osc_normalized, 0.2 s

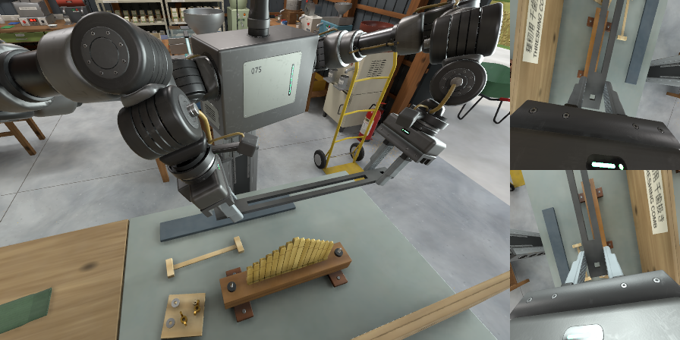R 437 -323 426, 11 37 -92, 96 -29 0, 32. L 532 -11 426, -11 -37 -92, -96 29 0, 32. Base. Camera 680 -451 769, -60 43 -67, 57 82 3

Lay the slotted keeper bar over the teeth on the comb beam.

[0.001, -0.001, -0.012, 0.000, 0.000, 0.000, 1.00, 0.001, -0.002, -0.012, 0.000, 0.000, 0.000, 1.00, 0.000, 0.000, 0.000]
